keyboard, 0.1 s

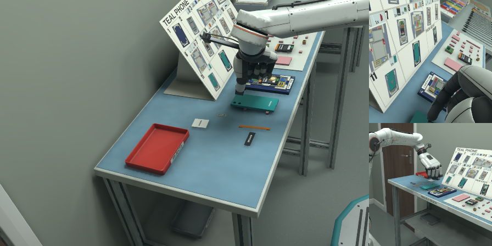R 77 662 946, -19 98 -1, 36 8 93, 0, tips 25 52 155, 26 80 157, 9 65 89, -15 61 79, -31 60 72. Base. Camera 710, -9 63 77, 99 15 0

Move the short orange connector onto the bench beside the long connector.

> a13 s21 i1 q2
